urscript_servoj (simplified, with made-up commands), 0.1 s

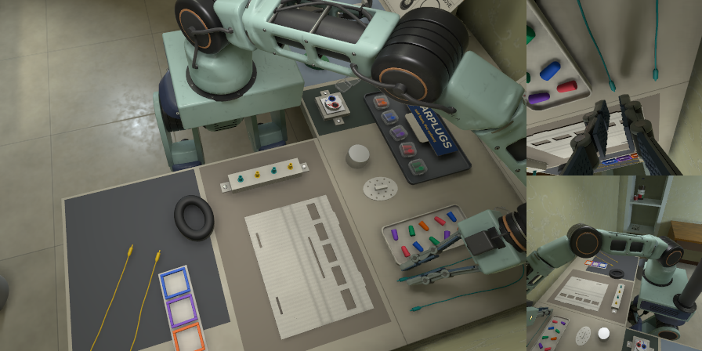R joints -36 68 15 57 -39 89 -32, 508 273 849, -1 -61 -79, 100 -1 0, 17. Torso joints 351. Base. Camera 579 -82 1561, -44 15 -88, 27 96 3
servoj([-0.6248, 1.1824, 0.2618, 0.9910, -0.6829, 1.5489, -0.5513])
rq_move(224)
set_torso([0.351])
set_base([0.000, 0.000, 0.0000])

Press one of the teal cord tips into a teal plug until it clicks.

servoj([-0.6237, 1.1913, 0.2600, 0.9872, -0.6841, 1.5418, -0.5508])
set_base([0.000, 0.000, 0.0002])
